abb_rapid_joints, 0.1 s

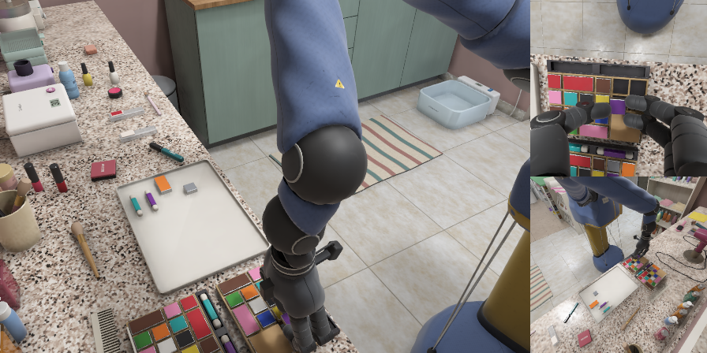R joints -51 142 39 116 -62 21 81, 665 -316 35, -11 -7 -99, 24 97 -9, 18, tips 0 -22 159, 15 19 160, -15 18 161. Torso joints 537. Base. Camera 967 -56 667, -53 -56 -64, -73 68 0
MoveAbsJ [-50.6,141.9,38.7,115.7,-62.1,20.9,80.9], vmax, fine, tool0;
g_MoveTo 18.3;
Set_thumb [0.0,-22.4,159.2];
Set_index [15.2,18.5,160.3];
Set_middle [-15.2,18.4,160.7];
Set_torso [536.7];
Set_base [0.0,0.0,0.0];

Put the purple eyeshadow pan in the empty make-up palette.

MoveAbsJ [-50.7,141.9,38.6,115.6,-62.0,20.9,80.8], vmax, fine, tool0;
g_MoveTo 3.5;
Set_thumb [0.0,-15.5,155.8];
Set_index [15.2,13.7,158.1];
Set_middle [-15.2,12.5,158.4];
